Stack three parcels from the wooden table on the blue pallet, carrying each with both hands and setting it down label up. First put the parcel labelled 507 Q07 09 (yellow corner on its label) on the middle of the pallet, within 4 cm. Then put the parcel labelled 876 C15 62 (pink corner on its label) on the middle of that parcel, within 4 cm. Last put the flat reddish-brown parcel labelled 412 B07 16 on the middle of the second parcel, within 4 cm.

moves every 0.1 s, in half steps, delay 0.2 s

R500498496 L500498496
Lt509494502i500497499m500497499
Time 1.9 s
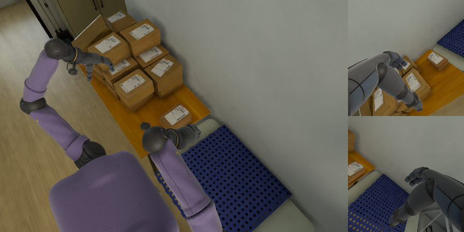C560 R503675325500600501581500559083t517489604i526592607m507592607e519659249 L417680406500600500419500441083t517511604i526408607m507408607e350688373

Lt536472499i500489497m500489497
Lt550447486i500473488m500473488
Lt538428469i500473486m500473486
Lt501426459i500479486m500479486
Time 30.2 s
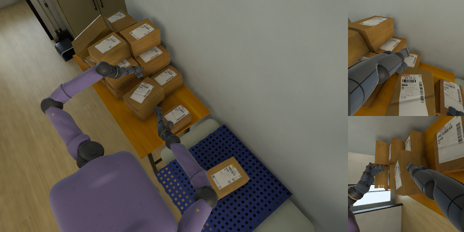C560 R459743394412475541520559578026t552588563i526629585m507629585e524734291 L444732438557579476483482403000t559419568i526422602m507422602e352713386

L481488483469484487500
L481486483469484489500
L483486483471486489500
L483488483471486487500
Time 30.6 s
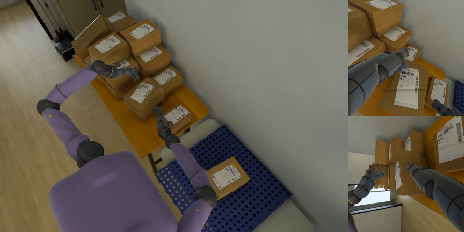C560 R459743394412475541520559578026t552588563i526629585m507630585e524734291 L441730435567566466492461408000t559419568i526422602m507422602e349712384

L481488483469484487500
L481486481469486489500
L483488481471486489500
L487490487478488491500
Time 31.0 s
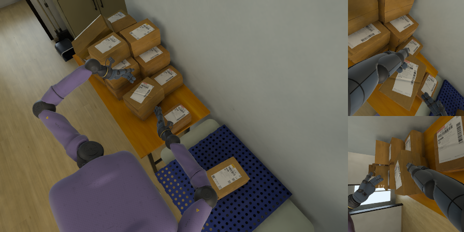C560 R459743394412475541520559578026t552588563i526629585m507630585e524734291 L437727431578549460498439421000t559419568i526422602m507422602e347711380

L492492490484492495500
L496494492
hold
hold
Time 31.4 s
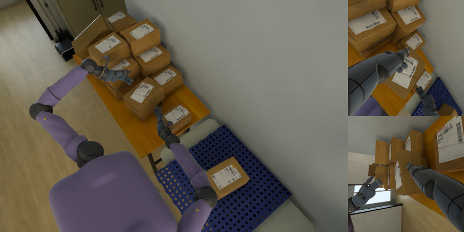C560 R459743394412475541520559578026t552588563i526629585m507629585e524734291 L434725429583539460500428431000t559419568i526422602m507422602e344710377

hold
Lt500499499i500497501m500497501
Lt498498498i500485501m500485501
Lt496496497i500469498m500469498
Lt496495497i500459487m500459487
Lt496496498i500465483m500465483
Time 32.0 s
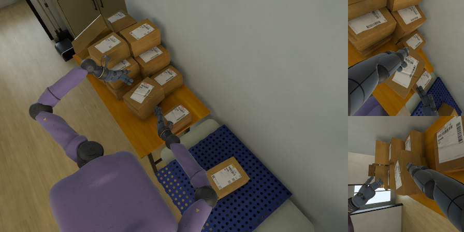C560 R459743394412475541520559578026t552588563i526629585m507629585e524734291 L434725429583539460500428431000t558418567i526412603m507412603e344710377

Lt495497499i500481487m500481487
Lt497498499i500492492m500492492
Li500497496m500497496
hold
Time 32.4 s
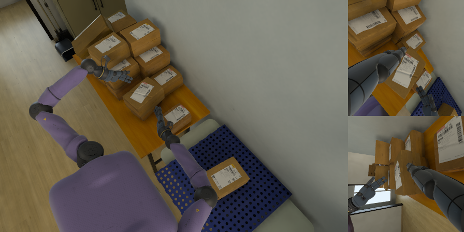C560 R459743394412475541520559578026t552588563i526629585m507630585e524734291 L434725429583539460500428431025t553413564i526373588m507373588e344710377

R498498500 L502504498t499500500i500499499m500499499
R498502506 L504516502500498498500t499500500
R495504512498498500500 L506532504t499499500
R491506516498498498500 L508546502500496500500
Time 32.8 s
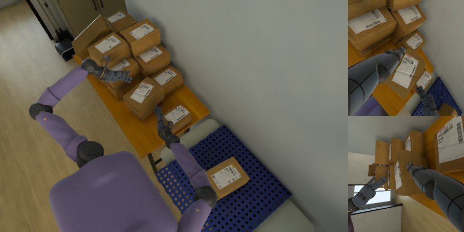C560 R459743395412475541520559578026t552588563i526629585m507629585e524734291 L435726429583539460500428431026t552412564i526370585m507370585e344710377

R487506517 L508554500
R485504513 L506554498t500500499
R484502511 L504548494t499500500
R484500509 L506540490
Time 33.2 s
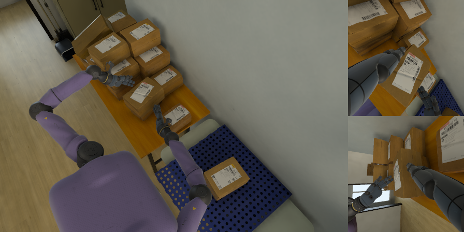C560 R457745399412476540519560578026t552588563i526629585m507629585e519738293 L436737430584538461501427431026t552412563i526370585m507370585e344710377

R488498507 L509528488
R494498502 L515514483
R498498498 L521504477
L529498473e506508510
